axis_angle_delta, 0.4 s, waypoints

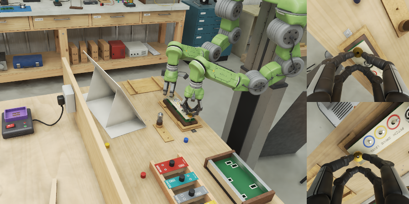R 449 -94 69, 1 1 -100, 61 79 1, 17, tips 17 -16 145, 18 17 146, -18 6 145, -18 -3 146. L 421 92 68, 0 0 -100, 79 -61 0, 15, tips 18 15 145, 18 -16 145, -18 -5 146, -18 4 146. Base. Camera 1110 1011 837, -39 -75 -54, -91 41 8

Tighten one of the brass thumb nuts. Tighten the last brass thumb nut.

right position: -0.3 -0.3 0.0; rotation: 0.00 0.04 -1.00 15.8; gripper: 0.2; thumb: 0.1 3.0 -1.8; index: -0.1 -4.5 -3.0; middle: 0.0 -4.3 -3.5; ring: 0.0 4.3 -3.7
left position: 0.3 0.4 0.0; rotation: 0.08 0.04 -1.00 0.4; gripper: 1.6; thumb: 0.0 0.1 0.0; index: 0.0 -0.1 0.0; middle: 0.0 -0.1 0.0; ring: 0.0 0.1 0.0
base: 0.0 0.0 0.0
